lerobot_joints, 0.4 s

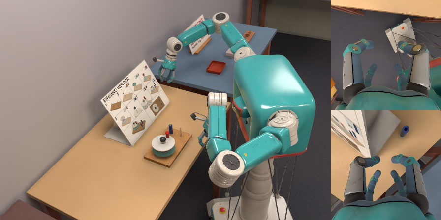R joints 54 99 -62 107 -81 56 -27, 451 -471 117, 33 14 -93, -60 -74 -32, 38, tips 0 -26 123, 25 0 123, 0 26 123, -26 0 124. L joints 83 58 -51 139 -76 98 27, 291 170 209, 8 -3 -100, 30 -95 6, 69, tips 0 41 123, 41 0 123, 0 -41 123, -41 0 123. Torso joints 444. Base. Camera 481 1189 1216, -1 -78 -62, -100 7 -7
{"right_j1.pos": 54.4, "right_j2.pos": 98.6, "right_j3.pos": -61.7, "right_j4.pos": 106.9, "right_j5.pos": -81.0, "right_j6.pos": 55.7, "right_j7.pos": -27.4, "right_grip.pos": 30, "right_thumb_x.pos": 0.0, "right_thumb_y.pos": -25.6, "right_thumb_z.pos": 123.4, "right_index_x.pos": 25.4, "right_index_y.pos": 0.0, "right_index_z.pos": 123.3, "right_middle_x.pos": 0.0, "right_middle_y.pos": 25.8, "right_middle_z.pos": 122.9, "right_ring_x.pos": -25.9, "right_ring_y.pos": 0.0, "right_ring_z.pos": 123.5, "left_j1.pos": 83.2, "left_j2.pos": 58.3, "left_j3.pos": -51.3, "left_j4.pos": 138.7, "left_j5.pos": -75.7, "left_j6.pos": 98.1, "left_j7.pos": 26.8, "left_grip.pos": 55, "left_thumb_x.pos": 0.0, "left_thumb_y.pos": 41.4, "left_thumb_z.pos": 123.4, "left_index_x.pos": 41.2, "left_index_y.pos": 0.0, "left_index_z.pos": 122.9, "left_middle_x.pos": 0.0, "left_middle_y.pos": -41.4, "left_middle_z.pos": 123.1, "left_ring_x.pos": -41.0, "left_ring_y.pos": 0.0, "left_ring_z.pos": 123.2, "t1.pos": 444.1, "forward.pos": 0.0, "left.pos": 0.0, "turn_left.pos": 0.0}

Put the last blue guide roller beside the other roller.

{"right_j1.pos": 58.2, "right_j2.pos": 87.0, "right_j3.pos": -65.4, "right_j4.pos": 84.4, "right_j5.pos": -77.7, "right_j6.pos": 56.5, "right_j7.pos": -48.1, "right_grip.pos": 30, "right_thumb_x.pos": 0.0, "right_thumb_y.pos": -25.7, "right_thumb_z.pos": 123.4, "right_index_x.pos": 25.6, "right_index_y.pos": 0.0, "right_index_z.pos": 123.3, "right_middle_x.pos": 0.0, "right_middle_y.pos": 25.9, "right_middle_z.pos": 123.4, "right_ring_x.pos": -26.0, "right_ring_y.pos": 0.0, "right_ring_z.pos": 123.5, "left_j1.pos": 83.3, "left_j2.pos": 58.3, "left_j3.pos": -51.3, "left_j4.pos": 138.7, "left_j5.pos": -75.6, "left_j6.pos": 98.1, "left_j7.pos": 26.9, "left_grip.pos": 56, "left_thumb_x.pos": 0.0, "left_thumb_y.pos": 41.6, "left_thumb_z.pos": 123.5, "left_index_x.pos": 41.2, "left_index_y.pos": 0.0, "left_index_z.pos": 122.9, "left_middle_x.pos": 0.0, "left_middle_y.pos": -41.7, "left_middle_z.pos": 123.2, "left_ring_x.pos": -41.3, "left_ring_y.pos": 0.0, "left_ring_z.pos": 123.2, "t1.pos": 443.7, "forward.pos": 0.0, "left.pos": 0.0, "turn_left.pos": 0.0}
